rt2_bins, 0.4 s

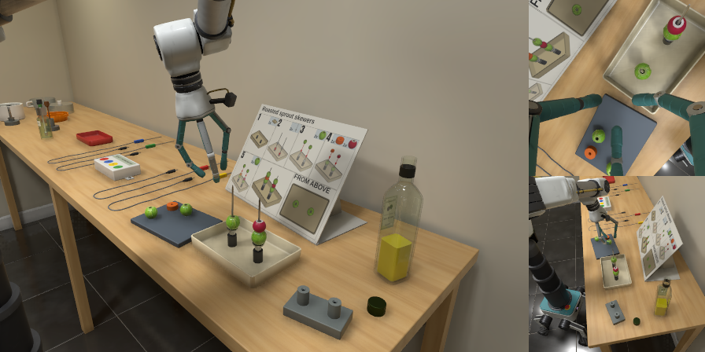R 461 108 176, 23 11 -97, -86 -44 -25, 44, tips 0 -29 199, 25 15 199, -25 14 200. Camera 288 -672 474, 33 87 -36, 93 -36 0

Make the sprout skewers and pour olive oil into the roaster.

0 100 187 102 123 139 132 190 128 128 128 128 128 128 128 128 128
